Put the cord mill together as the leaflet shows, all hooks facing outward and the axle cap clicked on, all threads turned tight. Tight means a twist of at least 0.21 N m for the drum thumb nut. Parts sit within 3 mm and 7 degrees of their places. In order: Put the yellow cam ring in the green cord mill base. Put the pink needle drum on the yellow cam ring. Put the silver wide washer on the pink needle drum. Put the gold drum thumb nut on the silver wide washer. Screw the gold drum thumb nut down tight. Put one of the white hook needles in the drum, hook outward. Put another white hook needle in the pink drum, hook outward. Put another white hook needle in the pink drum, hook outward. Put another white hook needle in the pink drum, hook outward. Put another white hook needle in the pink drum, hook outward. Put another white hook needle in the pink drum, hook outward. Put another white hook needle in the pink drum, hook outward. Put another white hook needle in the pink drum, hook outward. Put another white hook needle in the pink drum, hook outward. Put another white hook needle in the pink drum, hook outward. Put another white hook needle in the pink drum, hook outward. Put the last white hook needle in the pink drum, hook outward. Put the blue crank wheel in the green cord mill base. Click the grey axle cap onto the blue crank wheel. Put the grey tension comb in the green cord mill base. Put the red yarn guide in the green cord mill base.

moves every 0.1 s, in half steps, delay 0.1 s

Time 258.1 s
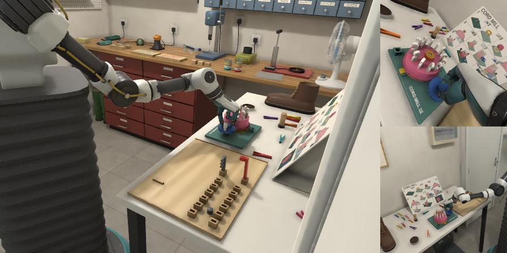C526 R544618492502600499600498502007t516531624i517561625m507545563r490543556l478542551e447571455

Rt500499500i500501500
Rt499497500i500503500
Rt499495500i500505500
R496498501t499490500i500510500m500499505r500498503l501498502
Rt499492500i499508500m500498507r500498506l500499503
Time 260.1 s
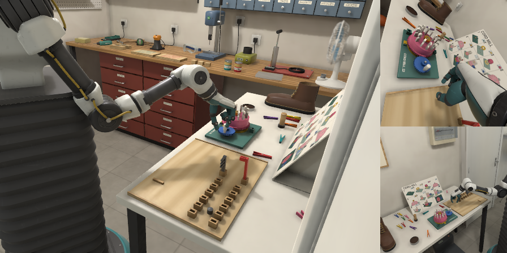C526 R532607463513599490587494548015t515525625i515568625m506544574r490541566l478539560e435587426

R454504390486448492500
R454504392488448492500
R457504396489450494500
R460504401489454494500
R464504411489458494500
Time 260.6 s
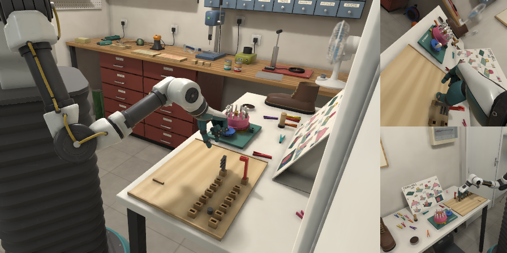C526 R522608436525596487557496582016t515525625i515568625m506544574r490541566l478539560e431581380

R467504418491462495500
R476502435493470497500
R484500458495480497500
R492500479498488498500
hold
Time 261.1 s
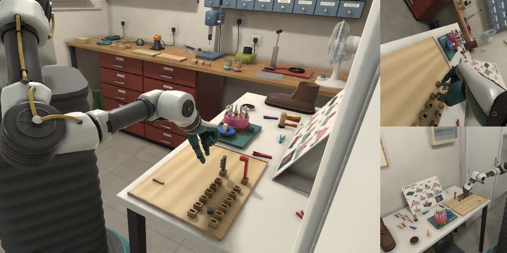C526 R516609419533594488533500594016t515525625i515568625m506544574r490541566l478539560e433555351

hold
hold
hold
hold
R503498504
hold
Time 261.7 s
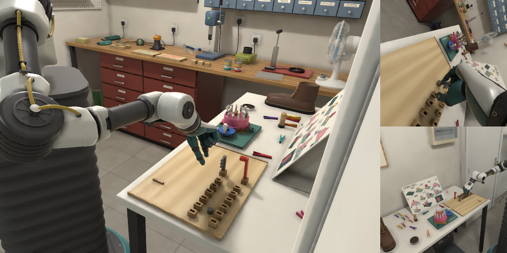C526 R516610419533594489532500595016t515525625i515568625m506544574r490541566l478539560e433554351

hold
hold
B501499498
B504495488
B508488470
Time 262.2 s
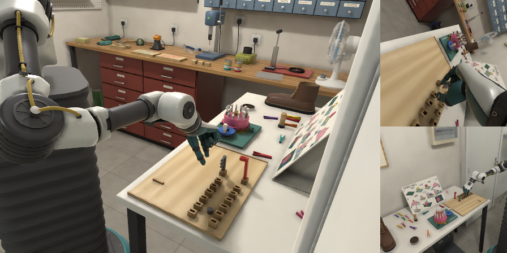C526 R516609417533594488533500594016t515525625i515568625m506544574r490541566l478539560e433555350

R502502500 B513480453
B516476444
B516476445
B513479453
B508487471
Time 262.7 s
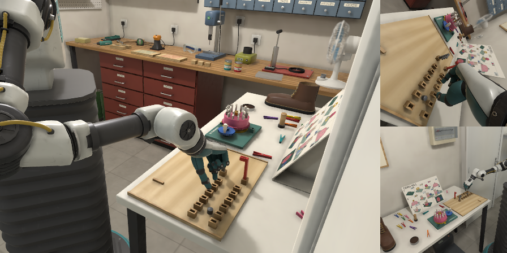C526 R520611387529594483549500587016t515525625i515568625m506544574r490541566l478539560e425554336

hold
hold
hold
hold
hold
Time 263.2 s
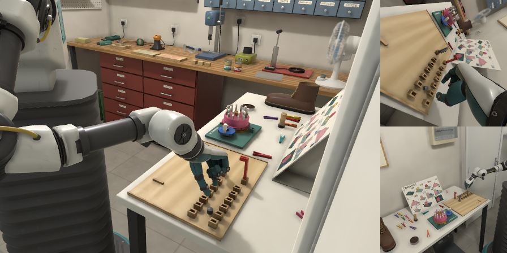C526 R518609385530594482551500586016t515525625i515568625m506544574r490541566l478539560e424555335

hold
hold
hold
hold
hold
